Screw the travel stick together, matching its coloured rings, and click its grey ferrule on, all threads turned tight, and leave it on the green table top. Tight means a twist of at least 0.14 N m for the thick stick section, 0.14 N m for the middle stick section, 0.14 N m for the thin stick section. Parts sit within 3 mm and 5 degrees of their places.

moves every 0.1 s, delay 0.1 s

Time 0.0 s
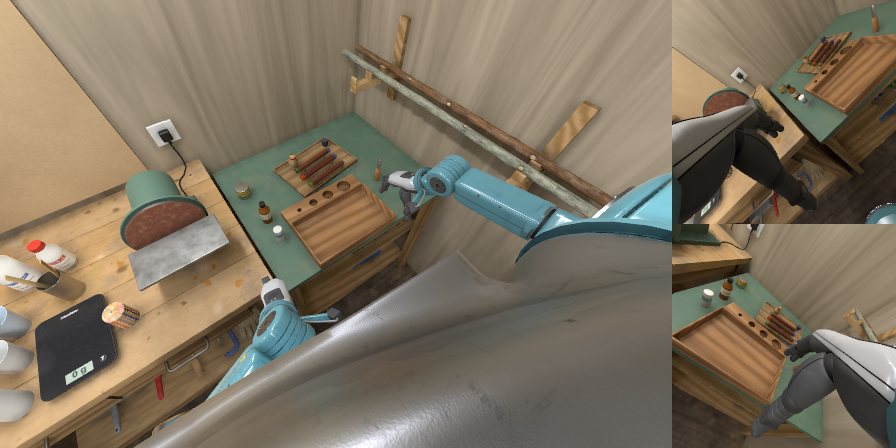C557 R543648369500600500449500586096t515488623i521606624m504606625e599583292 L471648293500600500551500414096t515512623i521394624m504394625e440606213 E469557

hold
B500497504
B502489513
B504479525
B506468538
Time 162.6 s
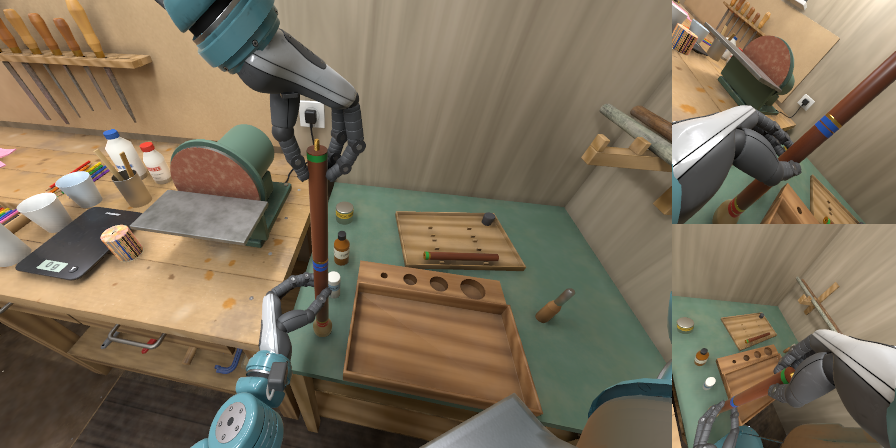C544 R495538316498600500594502534015t515530625i522561626m504561625e540476293 L492599315574508567567500426019t516473624i523439626m503438625e424608214 E478544

R500500500500491500500t500499500
R500500501500482500500t500498500i500501500m500502500
R500500501500472500500t500498500i500502500m500503500e516496499
R500500500501460500500t500496500i500506500m500505500
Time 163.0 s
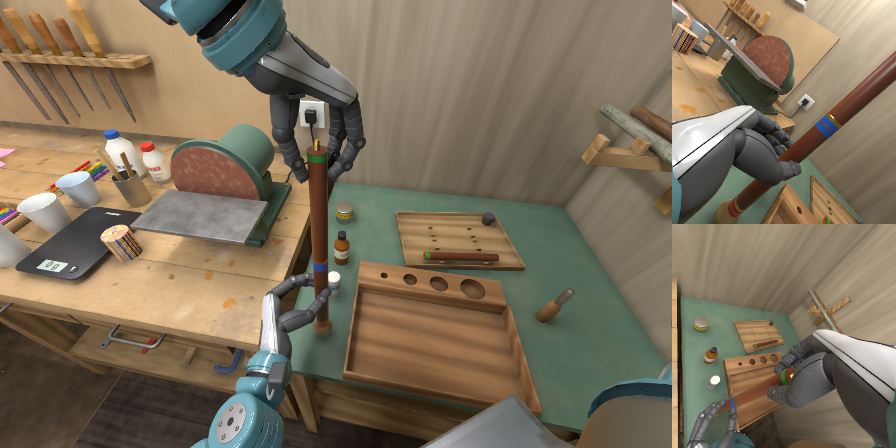C544 R495538316498600500582502557021t515527625i522563626m504563625e545475293 L492599315574508567567500426019t516473624i523439626m503438625e424608214 E478544

R500500499501450500500t500493500i500509500m500507500
R500500500501445500500t500496500i499507500m500506500
R500500501501444500500e549511512
R499500500501445500500
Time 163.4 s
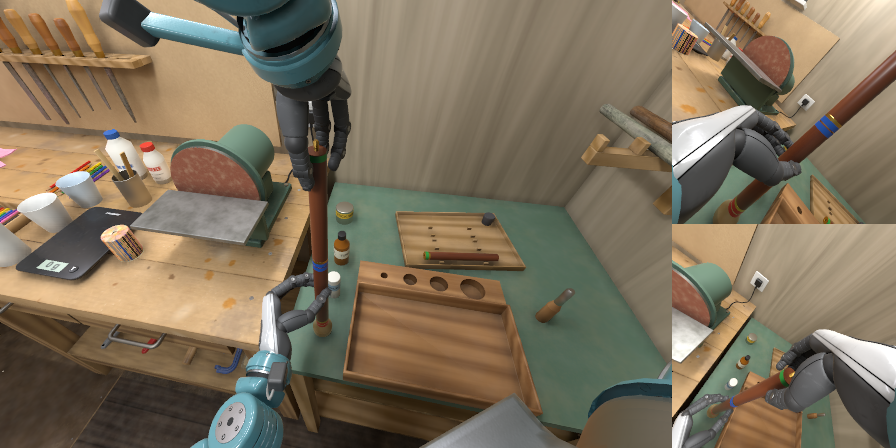C544 R495538316498600500519500598034t515522625i521571626m504571625e563477297 L492600315574508567567500426019t516473624i523439626m503438625e424608214 E478544

R499500499501445500500
R500501500501444500500e549535517
R501500501501446499500
R500500501501456500500
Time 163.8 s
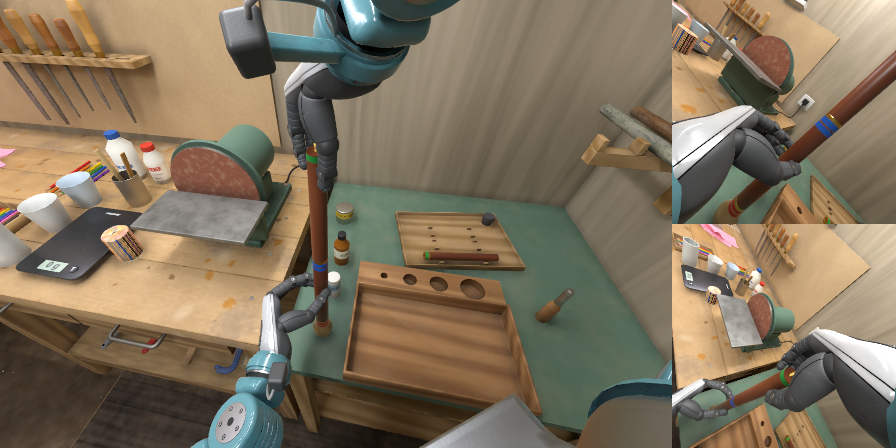C544 R494538316499600500442499581034t515522625i521571626m504571625e583490304 L492600315574508567567500426019t516473624i523439626m503438625e424608214 E478544

R500500501501468500500
R500500500500482500500
hold
hold
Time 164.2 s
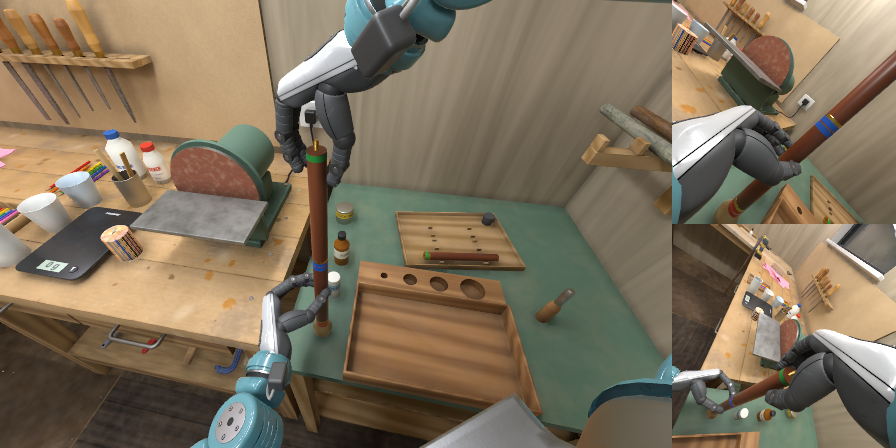C544 R494538316498600501420498560034t515522625i521571626m504571625e588497307 L492600315574508567567500426019t516473624i523439626m503438625e424608214 E478544

hold
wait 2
R500501500500501500500t500505500i500496500m500498501
R499502500500502500500t500507500i500494500m500495501
Rt500507500i500494500m500495500
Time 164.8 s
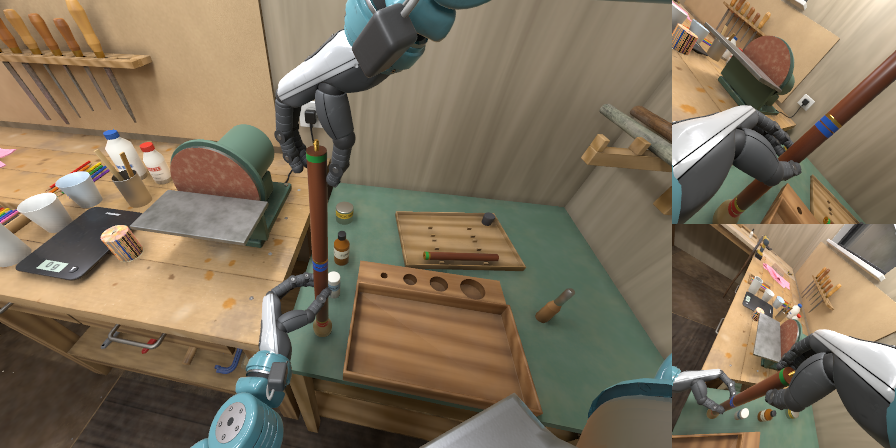C544 R494538316498600501420498561032t515523625i521570626m504571625e588497307 L492600315574508567567500426019t516473624i523439626m503438625e424608214 E478544

R500500500500501500500t500506500i500494500m500494500
R500500500500501500500t500500499i500494500m500494500
R500500500500501500500i500493500m500494500
R500500500500501500500i500499499m500494499
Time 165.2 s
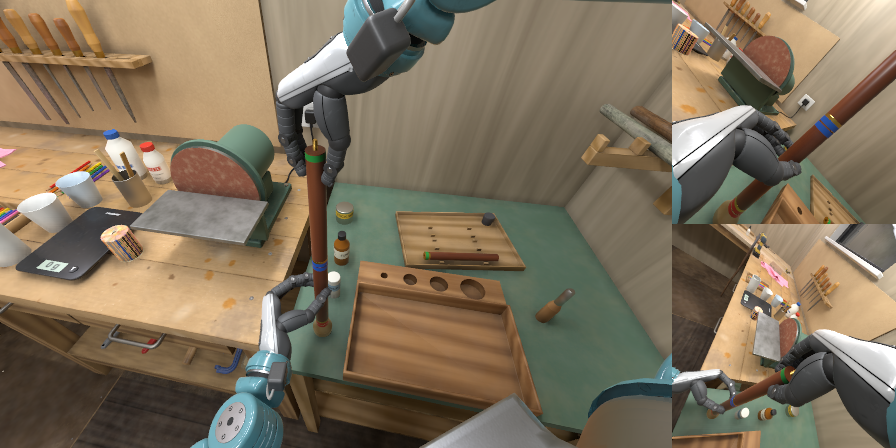C544 R494538315498600501422498562019t515529625i521563626m504563626e587497307 L492600315574508567567500426019t516473624i523439626m503438625e424608214 E478544

R500500500500501500500m500494499
Ri500499499m500499499
R500500501500501500500t502514497i499488497m501496498
Rt503524492i499482494m501493496
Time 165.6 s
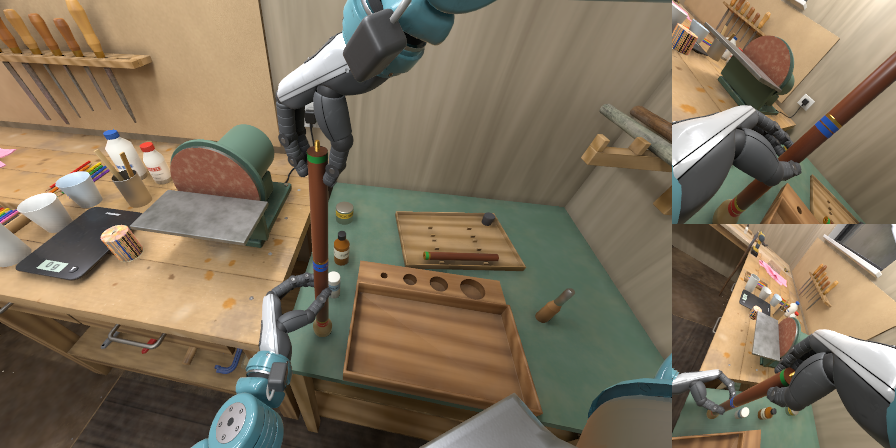C544 R494538315498600501423498563018t515527624i521561625m504559625e587497307 L492600315574508567567500426019t515473624i523439626m503438625e424608214 E478544

R500500500500501500500t503526491i499482493m501492496
R500500500500504500500e498494497
R500500500500509500500m500492497e495491496
R499500500499519500500
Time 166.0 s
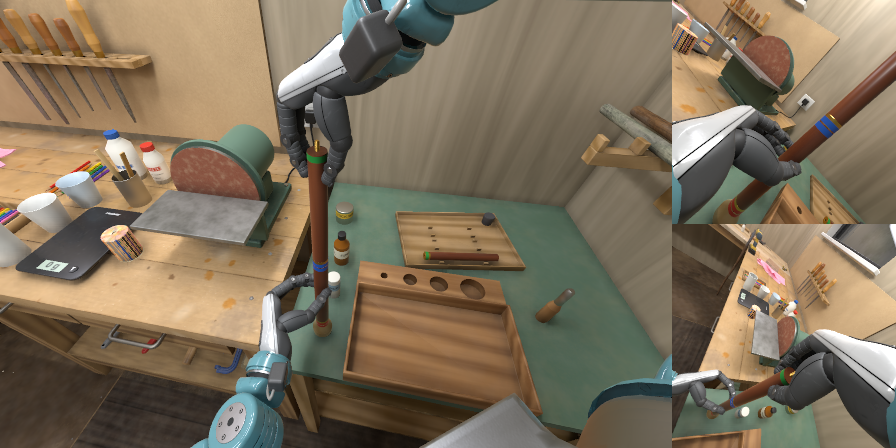C544 R494538316498600501426498567015t515529624i521559625m505558625e586495306 L492600315574508567567500426019t515473624i523439626m503438625e424608214 E478544

R500500501499527500500
R500500501500527500500e481479492
R500500501500523500500
R500500500499517500500t505526491i499482493m501491496
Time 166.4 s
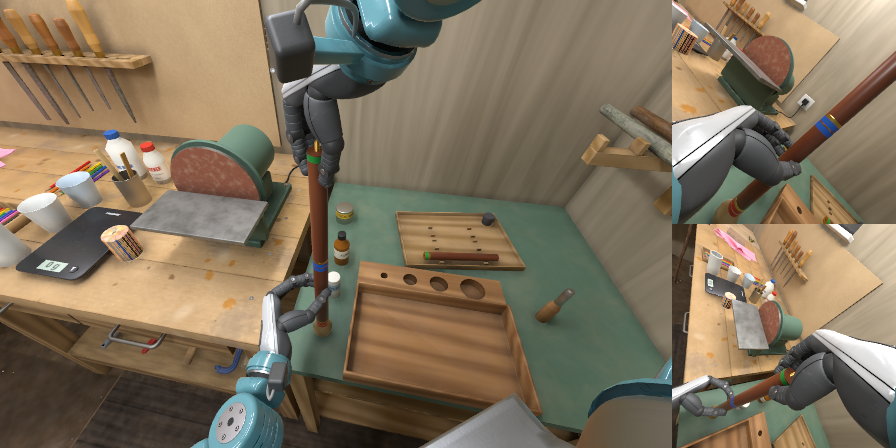C544 R494538316498600501450498586015t513529624i521559625m504559625e581489304 L492600315574508567567500426019t515473624i523439626m503438625e424608214 E478544

R500500501499512500500t507529489i499480492m501489495
Rt508533486i498479490m501488494
R500500500500502500500t508534485i496478490m500488494
Rt508534485 Li497529485m502513494
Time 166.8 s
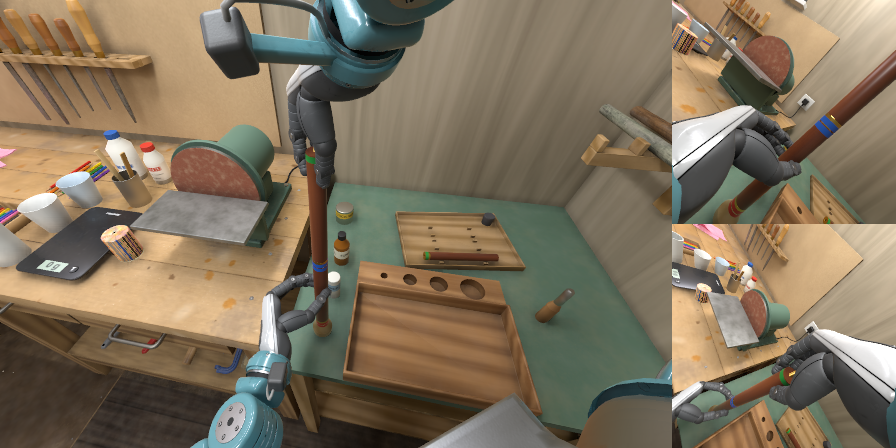C544 R494538316498600500466499594013t512529624i524557625m505558625e577485303 L492600315574508567567500426019t515473624i523439626m503438625e424608214 E478544

Rt510534485
R500500500500501499500
R500500501500506499500 Lt501460482i499529486m500512495
R500500501500511500500
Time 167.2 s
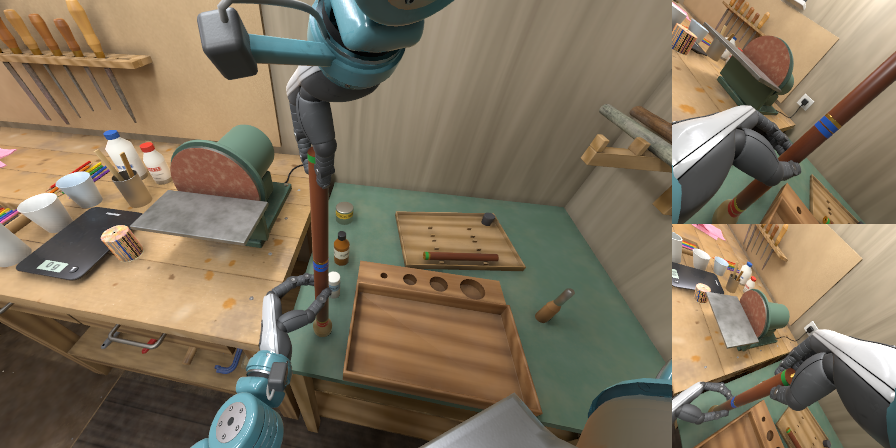C544 R494538316498600501468499595014t511529624i519559625m503558625e575485302 L492599315574508567567500426019t515473624i520439626m506438625e424608214 E478544

R500500500499513500500
R500500500499513500500e488490493
R500500501500514500500
R500500501500514500500
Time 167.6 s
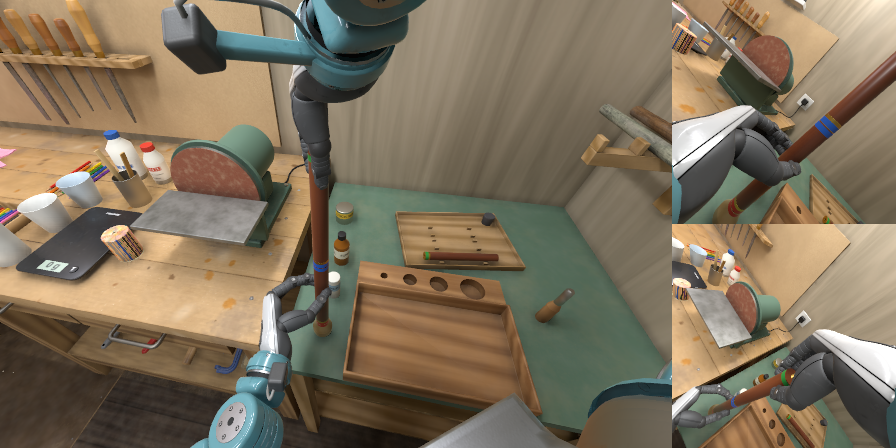C544 R494538316498600500483499599014t511529624i519559625m503558625e572482301 L492600315574508566567500425019t515472624i521439626m506438625e424608214 E478544

R500500500499514500500
R501500500499514500500t512534485i500477489
R501500500500513499500
R500500501500513499500
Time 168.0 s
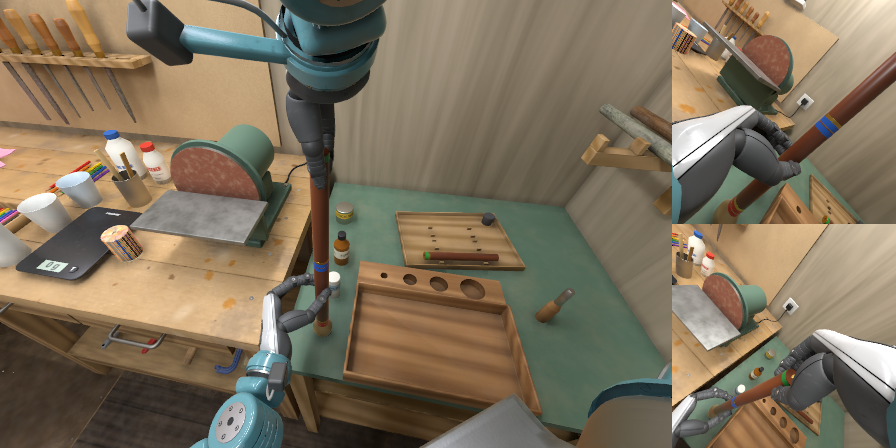C544 R495538316498600500506500600013t510530623i523557625m503559625e566478298 L492599315574508566567500425019t515472624i521439626m506438625e424608214 E478544

R499500500499514500500t513534485
R500500500499514500500
R501500500500513500500
R500500501500513500500t515533486i494478489
